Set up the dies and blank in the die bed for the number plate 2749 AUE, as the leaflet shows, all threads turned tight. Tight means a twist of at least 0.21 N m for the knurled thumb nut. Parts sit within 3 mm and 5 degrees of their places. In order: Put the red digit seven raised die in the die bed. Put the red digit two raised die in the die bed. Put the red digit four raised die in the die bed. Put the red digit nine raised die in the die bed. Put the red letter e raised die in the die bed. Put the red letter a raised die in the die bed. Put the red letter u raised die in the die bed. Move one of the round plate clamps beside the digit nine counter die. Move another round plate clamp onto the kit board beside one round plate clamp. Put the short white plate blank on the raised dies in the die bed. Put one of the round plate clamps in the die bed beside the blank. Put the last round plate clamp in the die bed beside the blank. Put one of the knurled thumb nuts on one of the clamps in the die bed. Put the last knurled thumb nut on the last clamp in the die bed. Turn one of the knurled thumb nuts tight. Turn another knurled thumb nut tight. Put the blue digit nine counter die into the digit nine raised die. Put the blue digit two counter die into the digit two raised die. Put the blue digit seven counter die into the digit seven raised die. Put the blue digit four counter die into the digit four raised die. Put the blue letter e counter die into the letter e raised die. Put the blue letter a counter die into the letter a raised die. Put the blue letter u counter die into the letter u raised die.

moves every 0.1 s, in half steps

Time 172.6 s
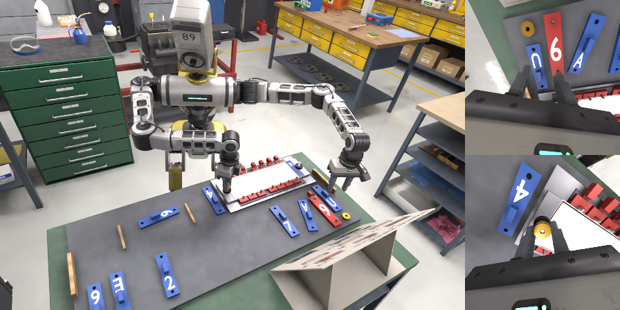C540 R509702437500600500532500595028e437649442 L612690426499600501400499495044e598632499

L563550434498518498500
L551552446498514498500
L535546462498508498500
L521534477498504498500
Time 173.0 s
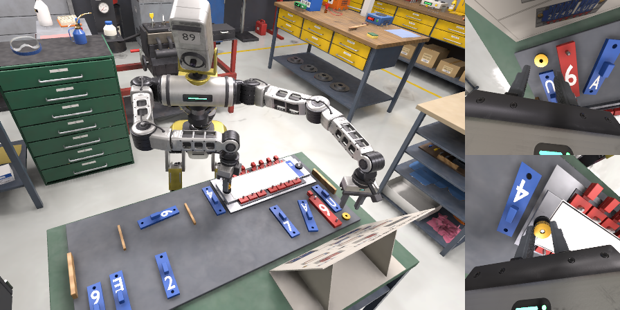C540 R509702437500600500532500595028e437649441 L621700416500600501400500504044e590637481

L510518487498502500500
hold
hold
L502500500
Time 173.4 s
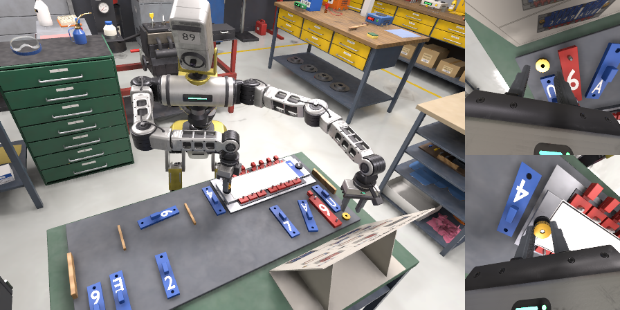C540 R509702437500600500532500595028e437649442 L622702415500600500400500504044e589639479

hold
L500502500
L500514500
L500526500
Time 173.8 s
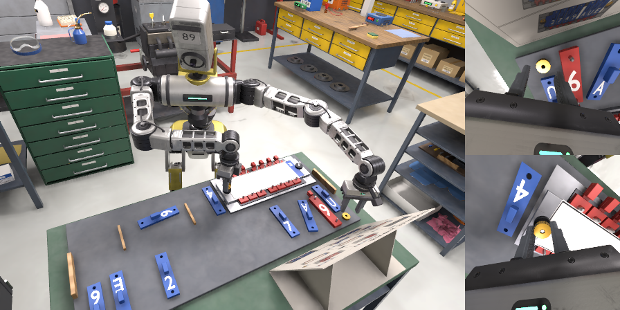C540 R509702437500600500532500595028e437649442 L622704415500600500400500504044e589640479

L500536500
L500540500
L500536500
L500530500
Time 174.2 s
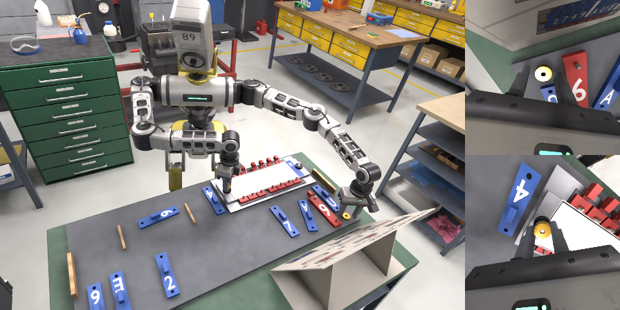C540 R509702437500600500532500595028e437649442 L622712415500600500400500504044e588644478

L500518502
L500506500
hold
L500500500500500500460
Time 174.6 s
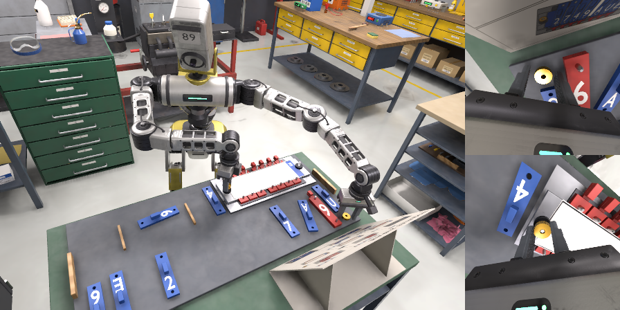C540 R509702437500600500532500595028e437649442 L622713415500600500400500504044e588645478

L500500500500500500460
L500500500500500498470
hold
hold
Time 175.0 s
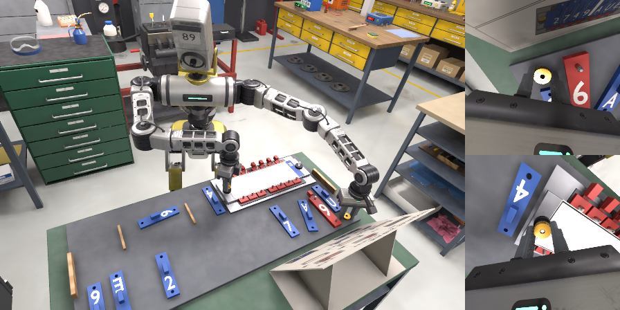C540 R509702437500600500532500595028e437649442 L622713415501600500400501504028e589644478

hold
L500476502
L497448508500498500500
L489422521500490500500e525450538
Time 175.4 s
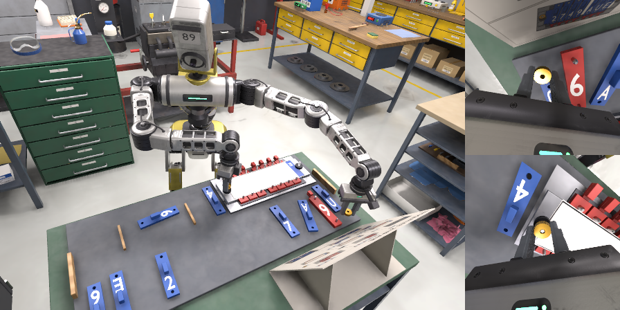C540 R509702437500600500532500595028e437649441 L622706417501600500400501503028e590641480

L479414536500476502500e532444561
L466432558500450502500
L458460575502424502500
L455482579502410500500
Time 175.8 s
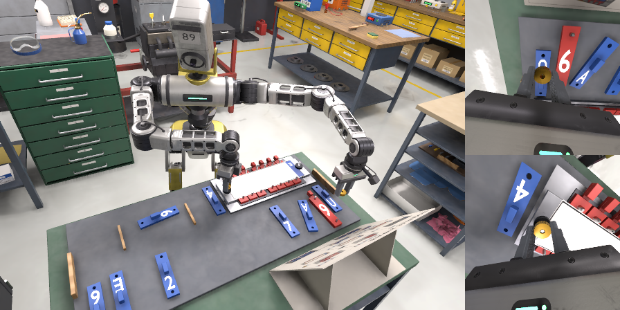C540 R509702437500600500532500595028e437649442 L614693430501600500408500461028e598633498

L458492575502406500500
L461496569500404502500
L463500566500402502500
L463502566500404500500
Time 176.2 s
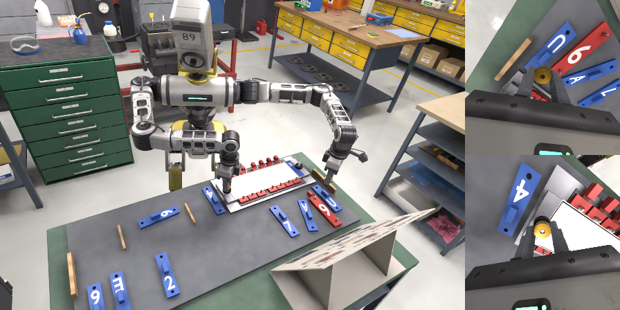C540 R509702437500600500532500595028e437649442 L605693445501600500456500410028e603639515

L463500564500404500500
L465500564500404502500
L465500566502404502500
L463502570502404500500
